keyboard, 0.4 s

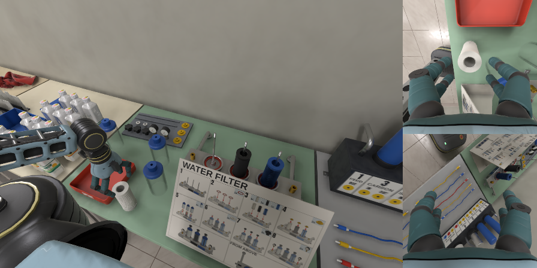R 541 261 -60, -32 88 36, -48 -48 74, 112, tips 19 -66 131, 19 66 131, -19 66 131, -19 -66 131. L -284 551 330, 0 100 -1, 38 1 92, 64, tips 19 40 131, 19 -40 131, -19 -40 131, -19 40 130. Base. Head 34 45. Camera 1516, 0 70 71, 100 0 0

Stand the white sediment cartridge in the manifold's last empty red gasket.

L> d1 f1 w1
